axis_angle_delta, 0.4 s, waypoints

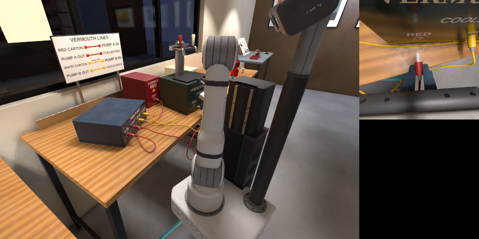R -278 -339 62, -8 -40 -91, -98 -12 14, 14. Base. Camera 443 285 507, -57 -66 -49, -76 65 0

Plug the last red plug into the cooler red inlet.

position: -0.2 -0.9 -0.1; rotation: -0.33 0.94 -0.14 0.2; gripper: 0.0
base: 0.0 0.0 0.0
